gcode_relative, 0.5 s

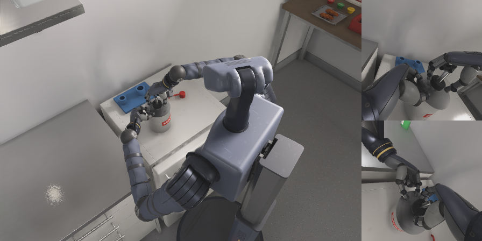R 518 -139 174, 0 1 -100, 88 48 1, 48, tips 14 16 124, 24 78 125, 6 78 125, -10 42 58, -22 41 52. L 529 -91 150, -19 -88 -44, -98 22 -2, 12, tips 20 -26 124, 18 -62 123, 6 -44 72, -10 -41 64, -21 -39 58. Base. Camera -149 509 1220, 39 -48 -79, -80 -60 -3

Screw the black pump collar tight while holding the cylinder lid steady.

T1 G91 G1 X1.0 Y-1.3 Z0.1 A-0.6 B-0.4 C49.4 S48.3
T1 M100 (thumb) 1.2 -0.5 0.0
T1 M100 (ring) 0.1 -0.1 4.2
T1 M100 (little) 0.7 -0.7 6.6
T2 G91 G1 X0.0 Y0.0 Z0.0 A0.0 B0.0 C0.0 S19.9
